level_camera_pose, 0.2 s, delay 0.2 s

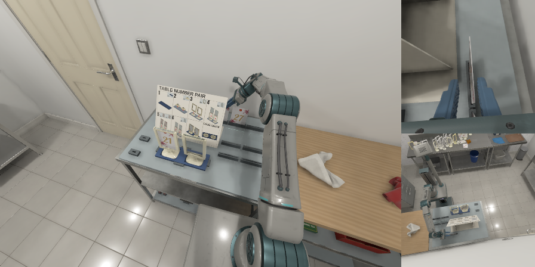R 165 570 734, -58 79 18, 30 0 95, 25. Base. Camera 746, 0 75 66, 100 0 0
R541643433442579518530500595025 B500500500

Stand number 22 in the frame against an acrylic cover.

R541643433442579518530500595019
